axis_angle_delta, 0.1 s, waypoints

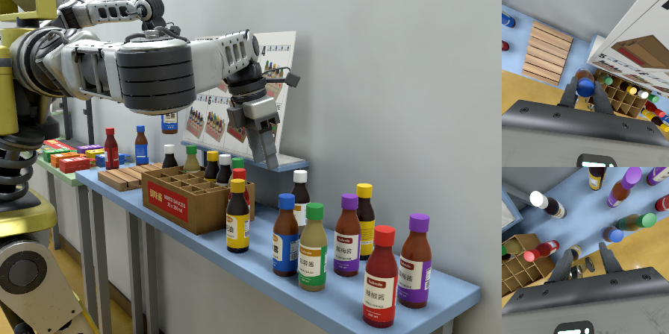R 344 -376 204, 26 -6 -96, -26 -97 -1, 50. L 435 156 318, 26 4 -97, 15 -99 0, 29. Base. Camera -213 -1031 390, 61 76 -23, 78 -62 0

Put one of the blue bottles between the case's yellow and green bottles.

right position: -1.8 -6.2 -1.6; rotation: -0.45 0.07 0.89 0.8
left position: 0.6 -10.0 1.4; rotation: -0.03 -0.03 -1.00 5.6; gripper: 0.0
base: 0.0 0.0 0.0
